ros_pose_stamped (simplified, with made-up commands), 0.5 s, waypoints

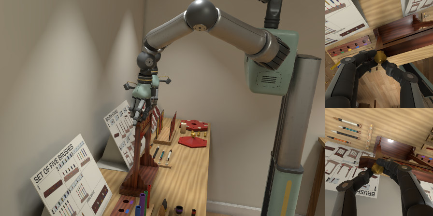R 564 23 352, -1 0 -100, -34 94 0, 16, tips 0 -20 144, 23 3 145, 0 14 147, -23 77 145. L 546 267 353, 0 0 -100, -40 -92 0, 6, tips 0 14 143, 23 -14 146, 0 -9 145, -23 -78 145. Base. Camera 283 1555 743, 13 -96 -25, -98 -16 9
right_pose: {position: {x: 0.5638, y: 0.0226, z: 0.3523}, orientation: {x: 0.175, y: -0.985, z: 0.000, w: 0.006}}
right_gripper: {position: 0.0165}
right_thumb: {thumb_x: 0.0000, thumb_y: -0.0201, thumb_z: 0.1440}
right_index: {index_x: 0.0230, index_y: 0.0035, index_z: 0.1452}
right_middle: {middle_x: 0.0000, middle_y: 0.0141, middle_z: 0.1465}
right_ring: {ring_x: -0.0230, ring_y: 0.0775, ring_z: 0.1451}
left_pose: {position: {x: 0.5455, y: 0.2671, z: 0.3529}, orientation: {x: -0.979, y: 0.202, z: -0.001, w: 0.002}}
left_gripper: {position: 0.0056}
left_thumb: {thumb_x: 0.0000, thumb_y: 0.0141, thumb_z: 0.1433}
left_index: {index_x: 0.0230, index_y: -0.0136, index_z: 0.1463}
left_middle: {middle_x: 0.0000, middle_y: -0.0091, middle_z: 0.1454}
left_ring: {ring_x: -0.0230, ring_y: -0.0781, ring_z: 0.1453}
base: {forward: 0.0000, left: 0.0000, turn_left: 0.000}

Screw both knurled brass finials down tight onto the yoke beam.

right_pose: {position: {x: 0.5635, y: 0.0226, z: 0.3536}, orientation: {x: 0.171, y: -0.985, z: 0.001, w: 0.005}}
right_gripper: {position: 0.0026}
right_thumb: {thumb_x: 0.0000, thumb_y: 0.0050, thumb_z: 0.1322}
right_index: {index_x: 0.0230, index_y: -0.0075, index_z: 0.1393}
right_middle: {middle_x: 0.0000, middle_y: -0.0093, middle_z: 0.1353}
right_ring: {ring_x: -0.0230, ring_y: 0.0777, ring_z: 0.1450}
left_pose: {position: {x: 0.5452, y: 0.2628, z: 0.3592}, orientation: {x: -1.000, y: 0.010, z: -0.004, w: 0.001}}
left_gripper: {position: 0.0090}
left_thumb: {thumb_x: 0.0000, thumb_y: 0.0166, thumb_z: 0.1434}
left_index: {index_x: 0.0230, index_y: -0.0148, index_z: 0.1463}
left_middle: {middle_x: 0.0000, middle_y: -0.0111, middle_z: 0.1459}
left_ring: {ring_x: -0.0230, ring_y: -0.0784, ring_z: 0.1451}
base: {forward: -0.0004, left: -0.0001, turn_left: 0.000}
